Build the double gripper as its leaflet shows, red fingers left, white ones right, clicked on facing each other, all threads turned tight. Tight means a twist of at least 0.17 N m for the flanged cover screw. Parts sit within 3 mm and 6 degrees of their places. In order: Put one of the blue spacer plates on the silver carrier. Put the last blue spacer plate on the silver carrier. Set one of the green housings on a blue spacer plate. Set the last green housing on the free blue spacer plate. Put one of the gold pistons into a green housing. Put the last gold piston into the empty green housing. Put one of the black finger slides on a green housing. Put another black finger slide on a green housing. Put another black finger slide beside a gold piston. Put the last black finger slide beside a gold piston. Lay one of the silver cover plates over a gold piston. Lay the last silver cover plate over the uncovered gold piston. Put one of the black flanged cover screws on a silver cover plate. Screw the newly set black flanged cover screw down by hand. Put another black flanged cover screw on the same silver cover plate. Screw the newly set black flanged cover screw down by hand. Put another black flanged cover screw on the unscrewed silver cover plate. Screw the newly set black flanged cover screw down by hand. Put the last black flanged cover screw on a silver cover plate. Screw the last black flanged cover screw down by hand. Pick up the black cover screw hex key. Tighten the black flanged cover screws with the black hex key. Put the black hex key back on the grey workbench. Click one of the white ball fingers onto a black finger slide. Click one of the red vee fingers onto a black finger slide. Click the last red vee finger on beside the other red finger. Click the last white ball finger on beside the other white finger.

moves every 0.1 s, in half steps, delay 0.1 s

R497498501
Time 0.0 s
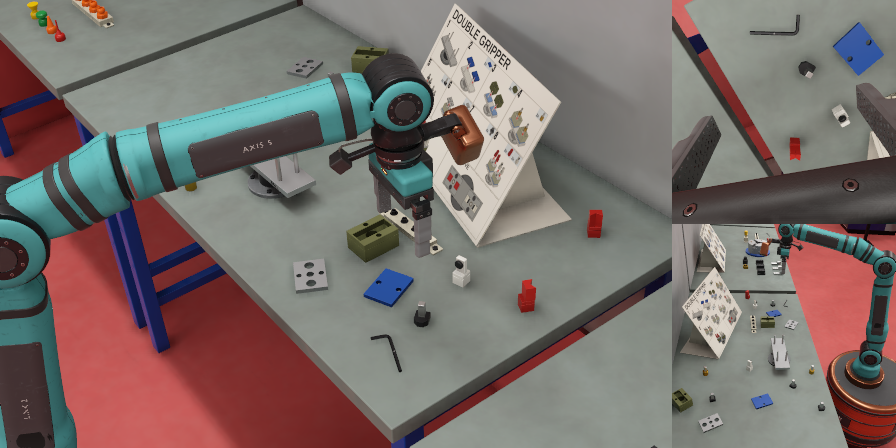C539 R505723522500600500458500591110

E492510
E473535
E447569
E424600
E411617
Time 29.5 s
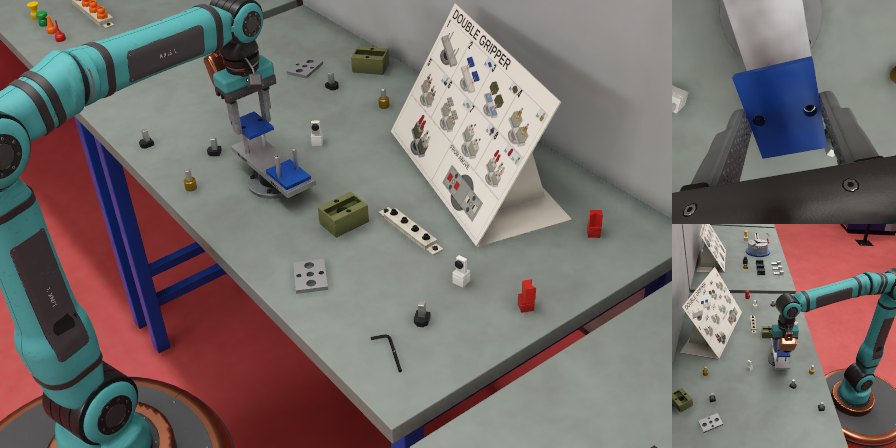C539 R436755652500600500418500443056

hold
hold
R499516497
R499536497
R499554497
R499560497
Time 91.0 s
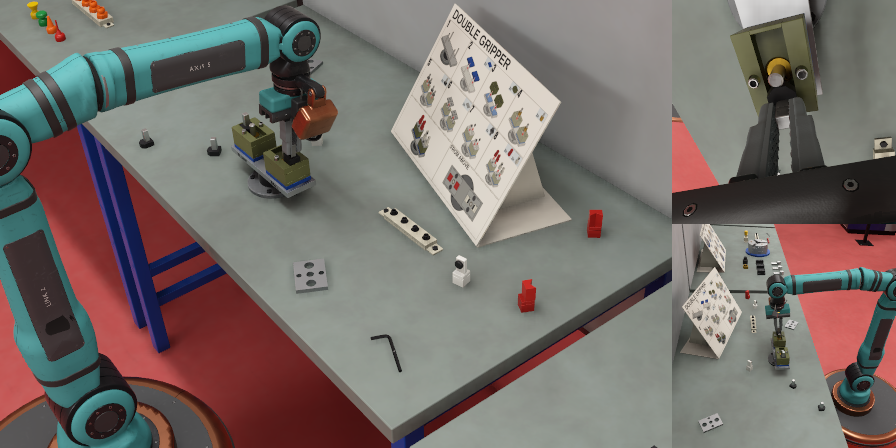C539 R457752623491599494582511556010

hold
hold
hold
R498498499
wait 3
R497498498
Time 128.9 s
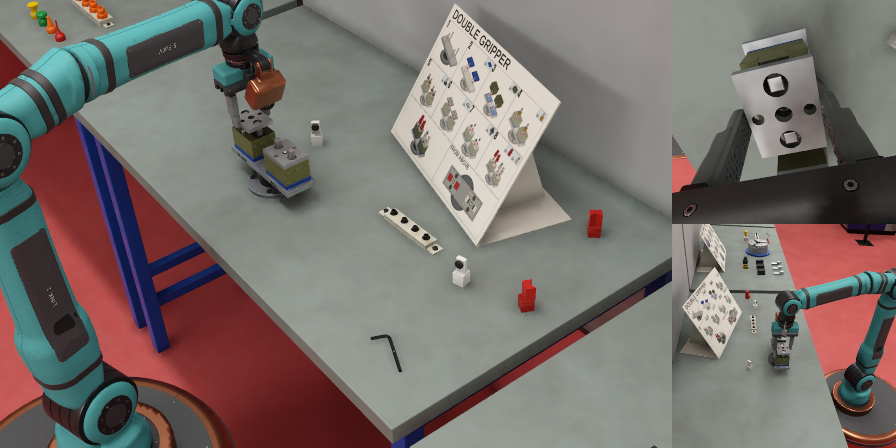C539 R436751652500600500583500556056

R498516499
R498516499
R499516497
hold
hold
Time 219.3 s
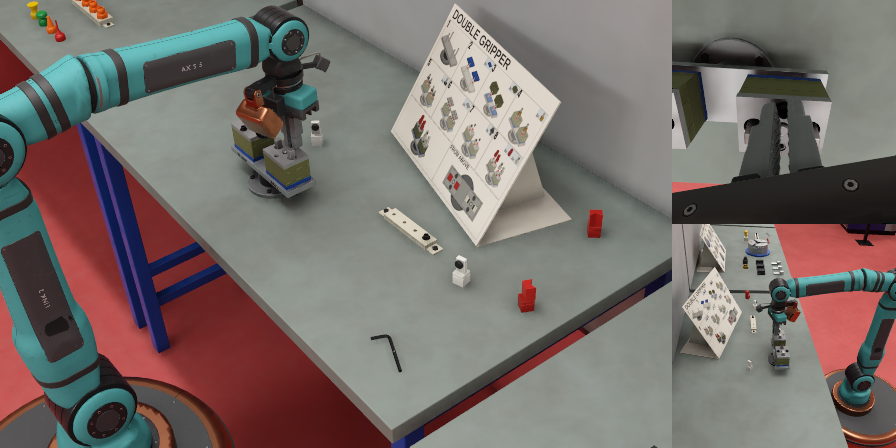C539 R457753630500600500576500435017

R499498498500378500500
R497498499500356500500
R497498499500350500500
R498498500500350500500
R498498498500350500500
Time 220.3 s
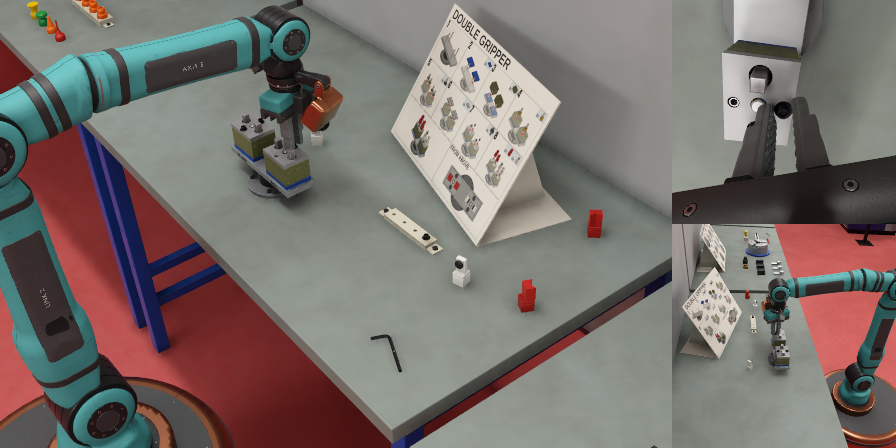C539 R458753630500600500549500587015

R499498498500350500500
R500498498500350500500
R498498498500350500500
R498498499500350500500
R498498499501350498500
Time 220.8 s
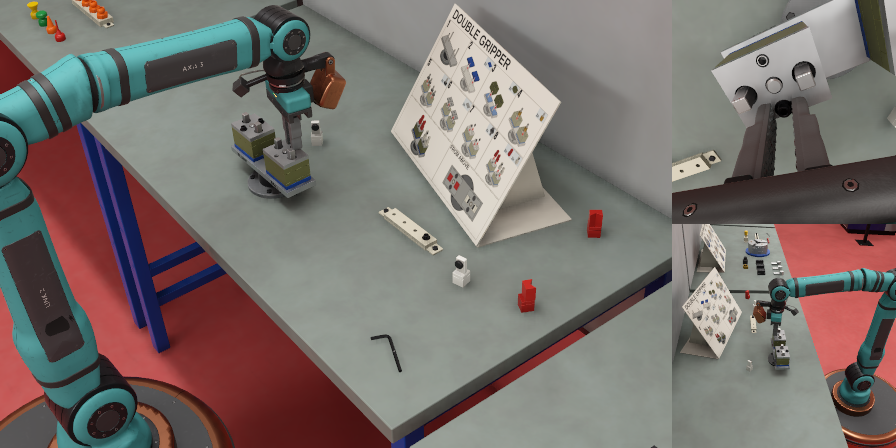C539 R458753630500600500449500586015

R499498499500350500500
R499498498500350500500
R497498499500350500500
R498498498500350500500
R498498498500350500500
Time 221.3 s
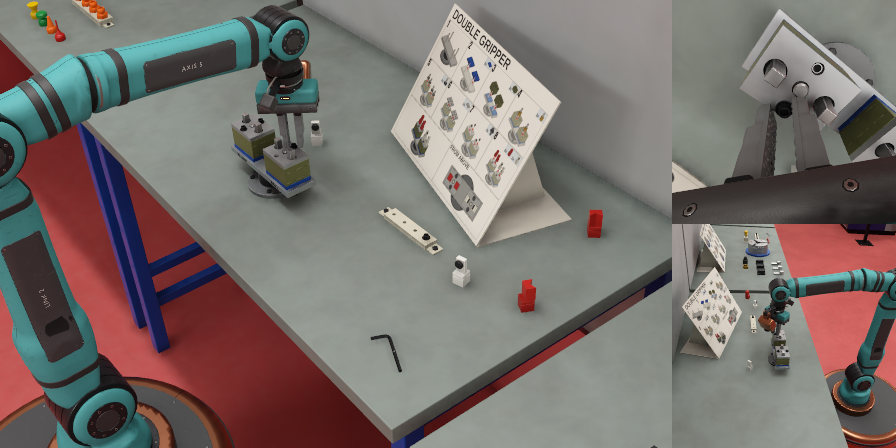C539 R458753630500600500400500499015

R498498498500350500500
R500498500500350500500
R500498500499350502500
R500498500498378501500
R499498498500424500500
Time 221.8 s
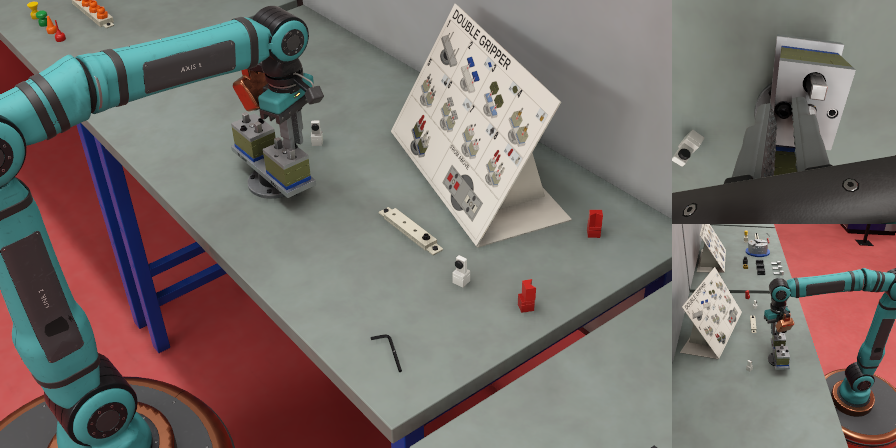C539 R457753630500600500451500413015

R497498499500466500500
hold
hold
hold
R500498498500548500485
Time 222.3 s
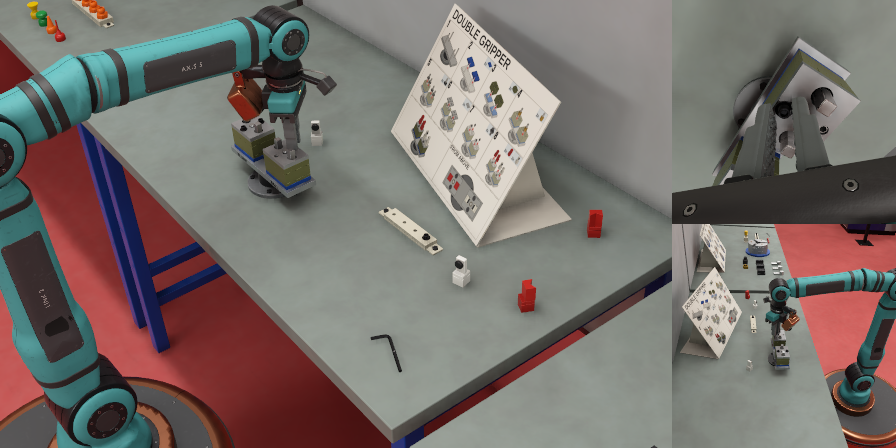C539 R457753630500600500483500402015

R498498498500594500500
R500498498500634500500
R499498498500646500500
R499498498500648500500
R499498499501650499500
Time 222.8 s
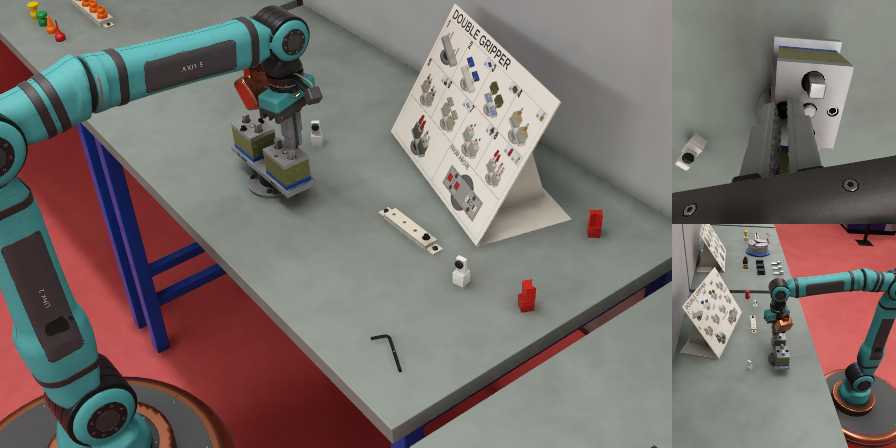C539 R457753630500600500431500428008

R498498499501650498500
R498498499501650498500
R500498500500650498500
R500498500500650500500
R500498500500650500500
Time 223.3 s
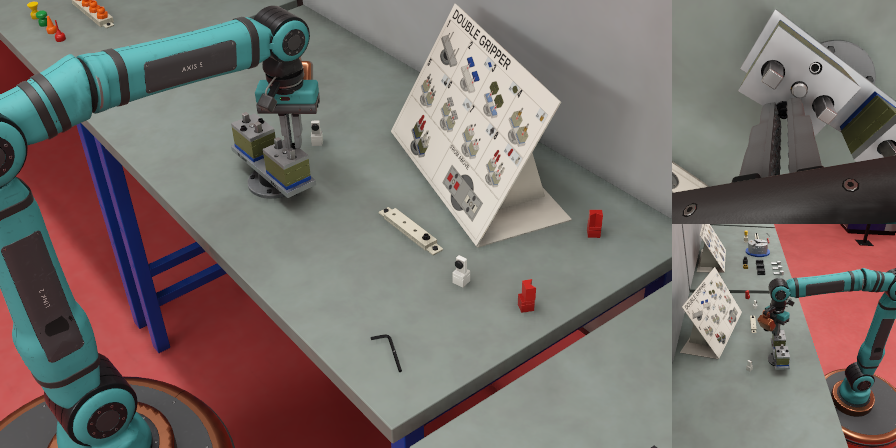C539 R457753630500600500403500524008

R500498500500650500500
R499498498500650497500
R500498500500650497500
R500498500499650497500
R500498500500650500500
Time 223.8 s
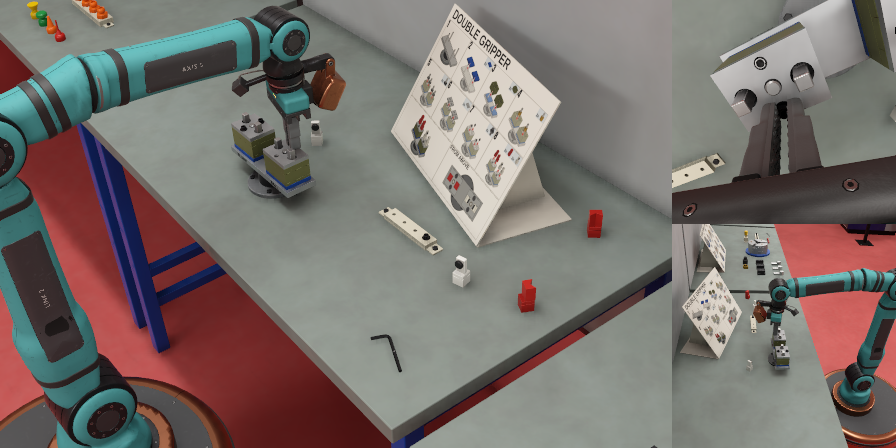C539 R457753630500600500472500596008

R500498498500650500500
R500498498500650500500
R499498498500650500500
R499498498500650500500
R499498499500650500500
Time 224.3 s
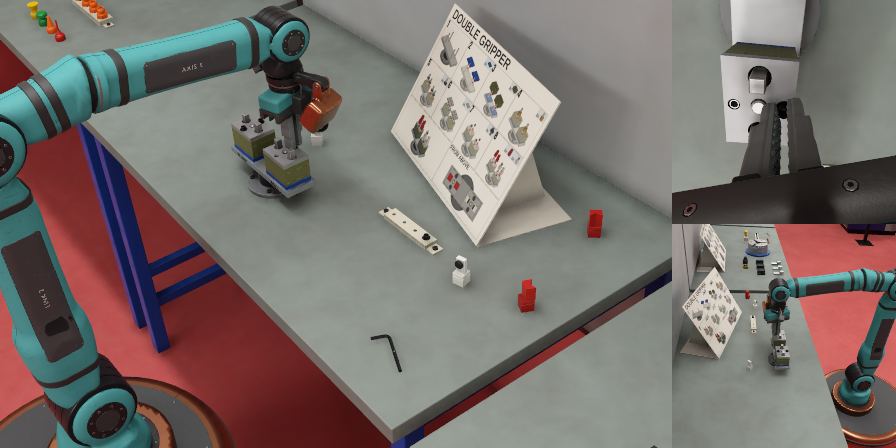C539 R457753630500600500569500573008

R498498499500652500500
R498498499500652500500
R500498498500650500500
R500498498500646500500
R500496498500612500500
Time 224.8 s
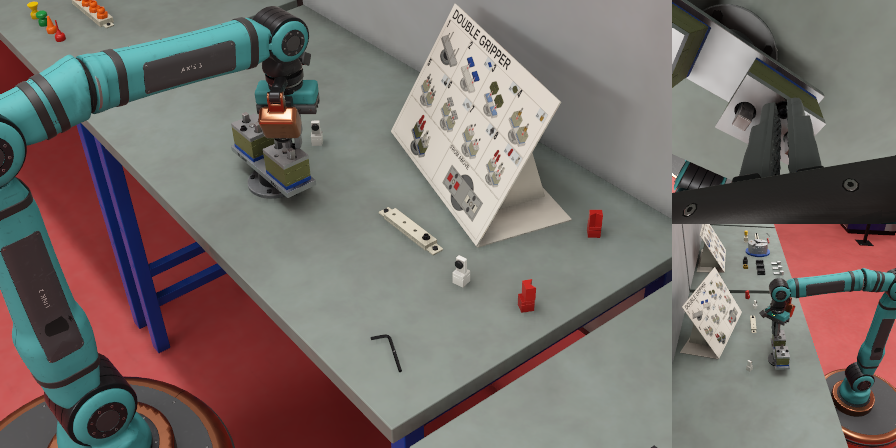C539 R457753630500600500597500476008

R499496498500564500510
R499496498500490500507
R499496498500424500500
R499498498500378500500
R499498498500358500500
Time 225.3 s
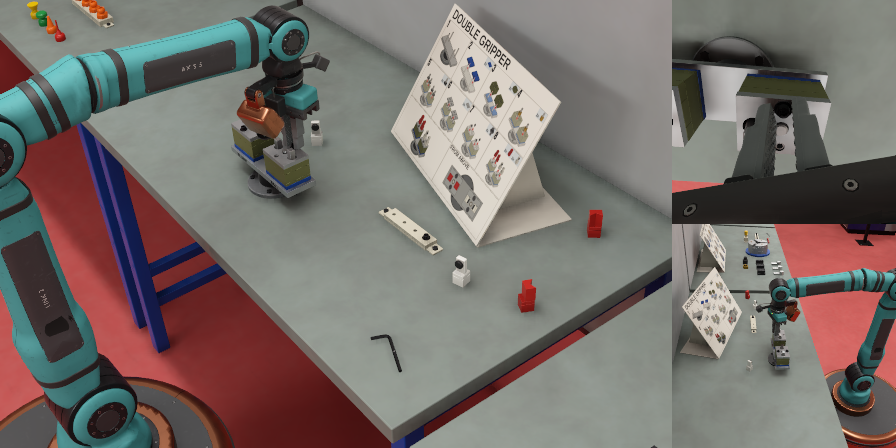C539 R458753630500600500584500445015

R497498499500352500500
R498498500500350500500
R498498500500350500500
R498498500500350500500
R498498499500350500500
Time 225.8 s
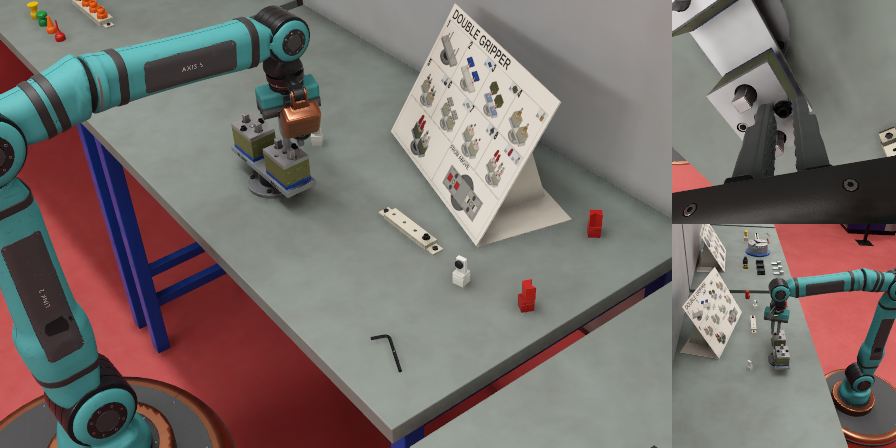C539 R458753630500600500591500542015

R498498499501350498500
R499498498502350499500
R499498498501350497500
R497498499499350498500
R498498498500350500500
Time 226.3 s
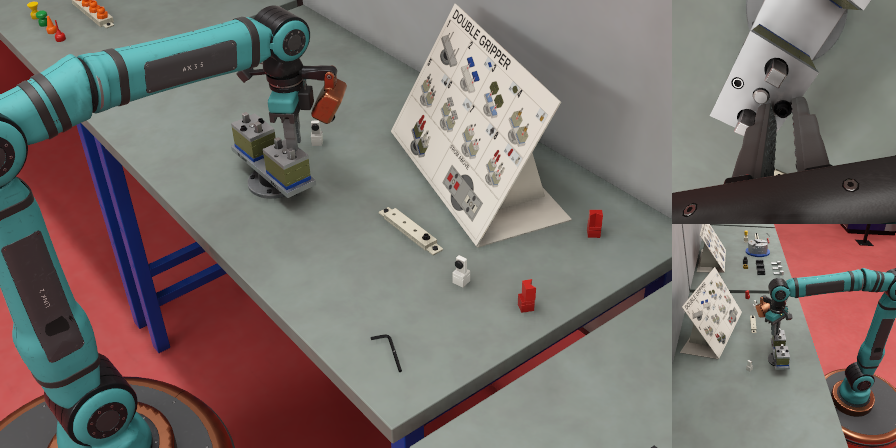C539 R458753630500600500509500600015

R498498498500350500500
R499498497500350500500
R498498499500348500500
R499498499500348500500
R499498498500350500500
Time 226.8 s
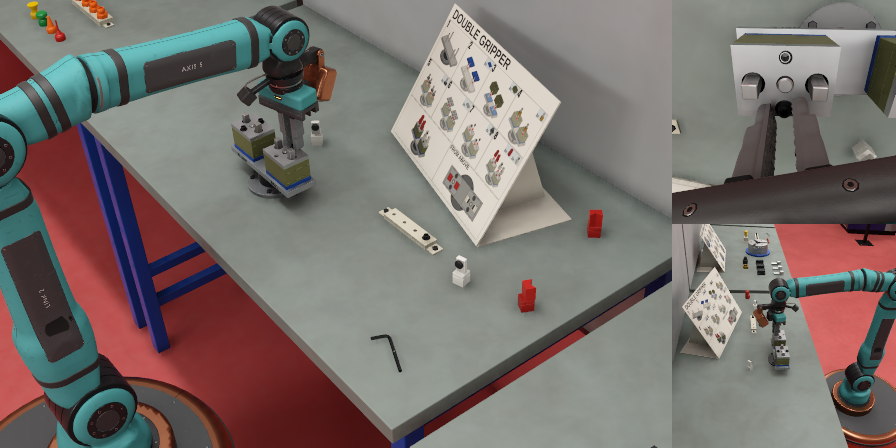C539 R457753630500600500418500558015

R499498498500350500500
R498496498500350500500
R498498500500350500500
R498498500500350500500
R498498499500350500500
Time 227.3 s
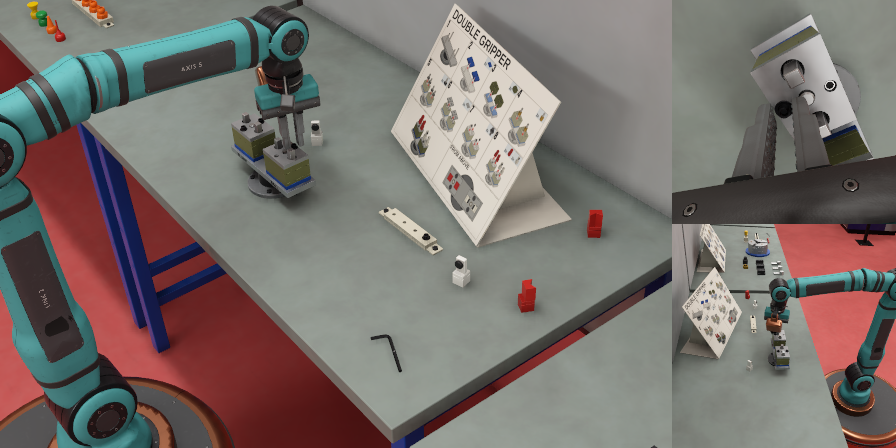C539 R457753630501600500409500458015

R500498497500350500500
R499498498498378501500
R499498498498424501500
hold
hold
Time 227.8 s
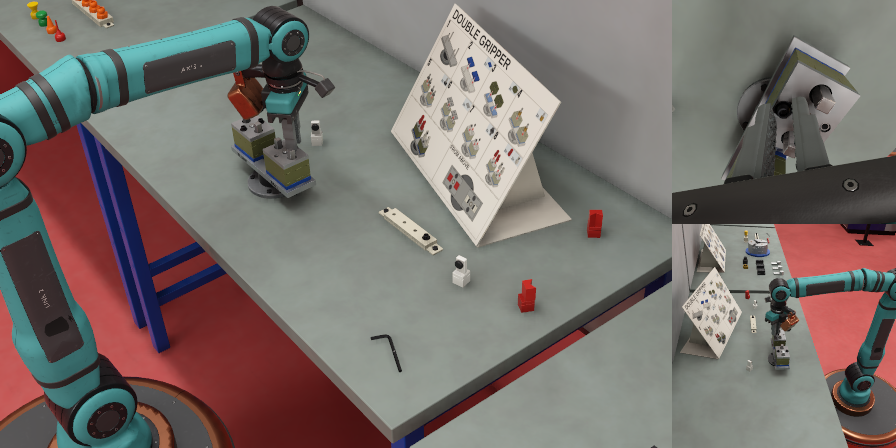C539 R457753630500600500479500402015

hold
hold
R500498500500546500485
R500498500500594500500
R500498498502632500500
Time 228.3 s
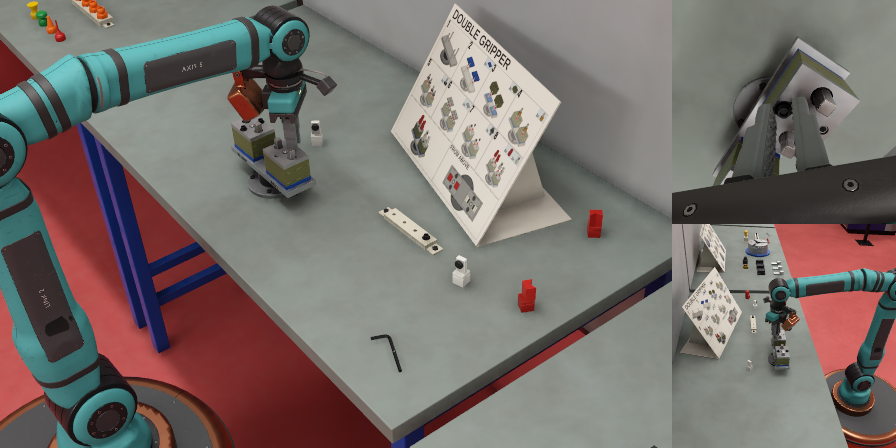C539 R457753630500600500479500402015

R497498499502646499500
R496498498502648499500
R497498500500650500500
R498498499500650500500
R500498500500650500500
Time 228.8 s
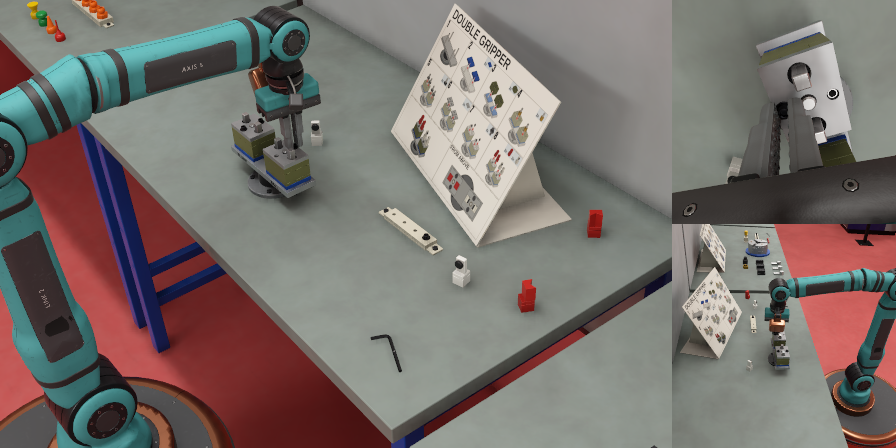C539 R457753629500600500408500462008

R500498500500650498500
R500498500500650498500
R500498500501650498500
R500498500501650497500
R500498500502650499500
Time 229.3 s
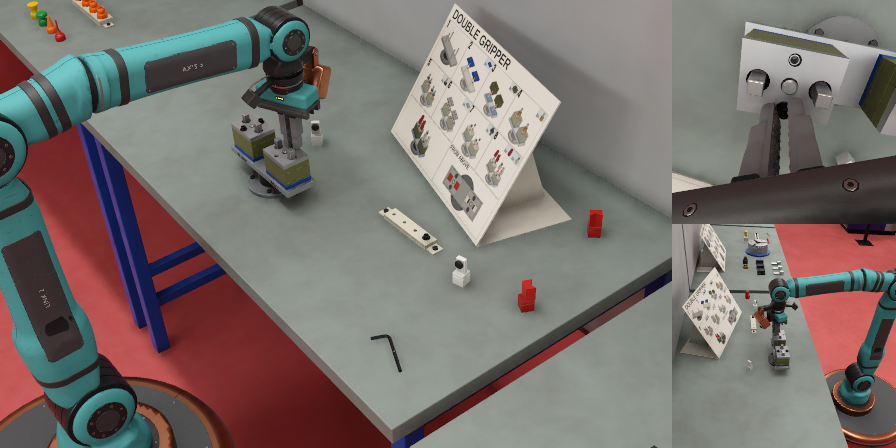C539 R457753629499600500421500561008

R500498500500652500500
R500498500500652500500
R500496500500650500500
R500496498500650498500
R500496498500650498500
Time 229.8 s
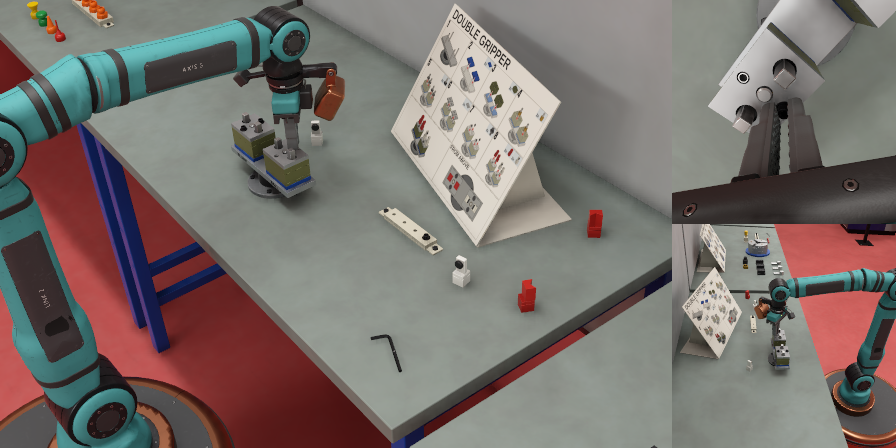C539 R457753630499600500514500599008

R499496498499650498500
R499496498500650500500
R500496497500650500500
R499496497500650500500
R499496497500650500500
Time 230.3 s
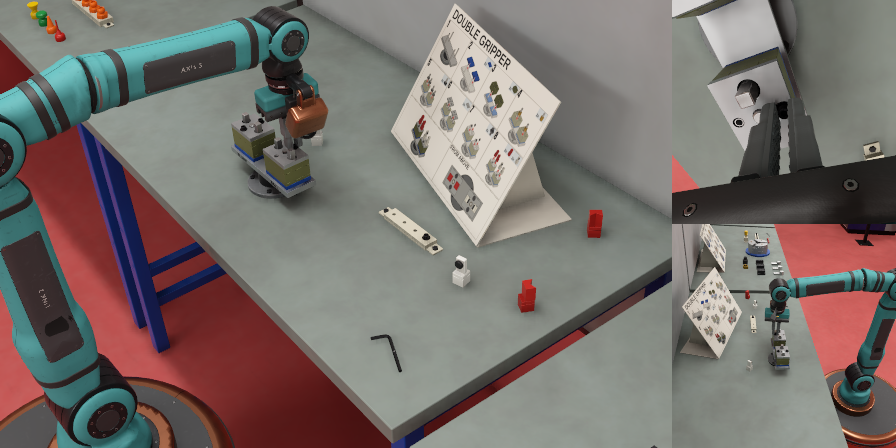C539 R457753630500600500592500538008

R498496498500650502500
R500496498500648502500
R500496500500612502500
R500496500500568500510
R500496500500528500507
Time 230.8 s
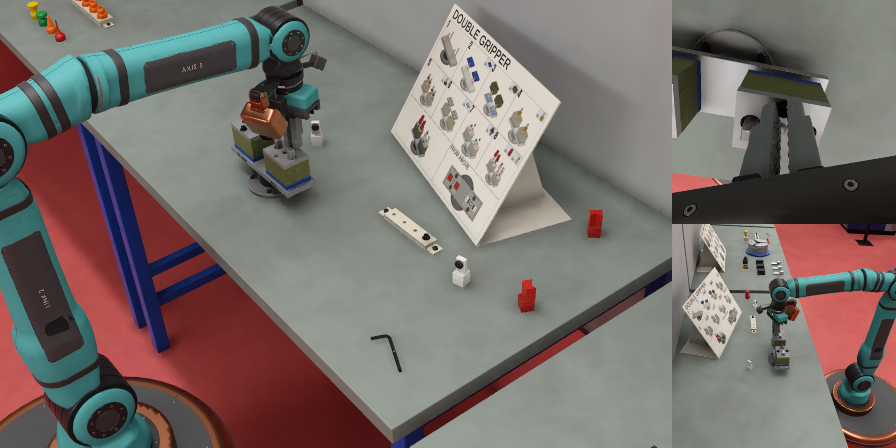C539 R457753630500600500581500442008

hold
hold
R497498497500496500500
R497498497500462500500
R499498499500420500500
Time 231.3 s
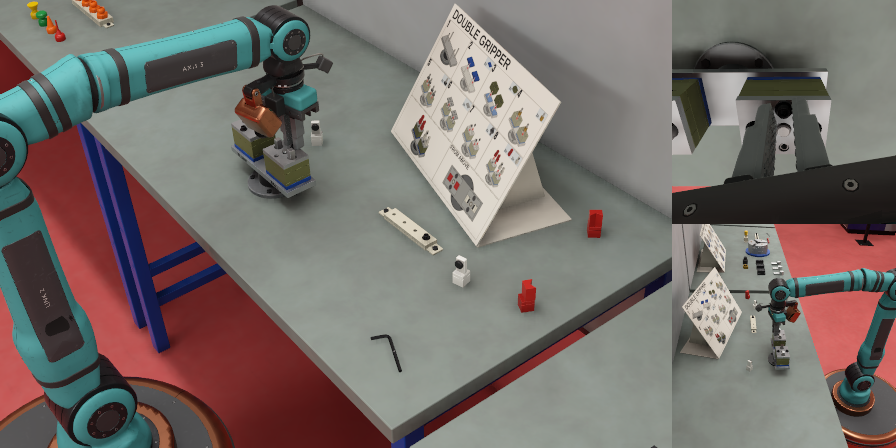C539 R458753630500600500574500432015

R499498498500382500500
R499498498500364500500
R497498499502360499500
R498498498502358500500
R498498500500358498500
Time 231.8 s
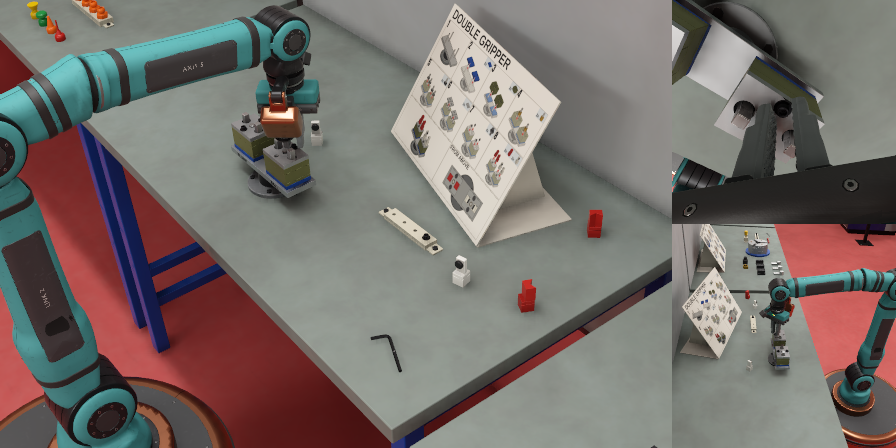C539 R458753629500600500600500498015

R498498500500358498500
R498498499501358498500
R498498499500358500500
R499498499500356500500
R499498498500356500500
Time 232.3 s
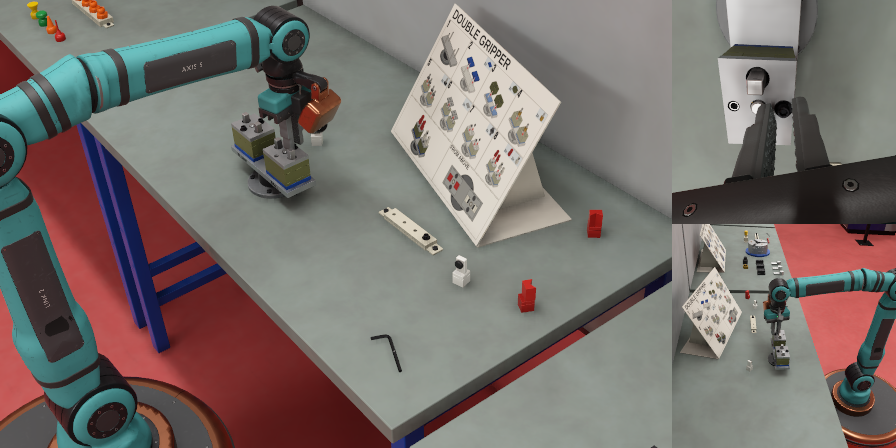C539 R457753630500600500557500582015

R499498498500356500500
R498498498500358500500
R498498498500358500500
R498498500500362500500
R498498499503394499500
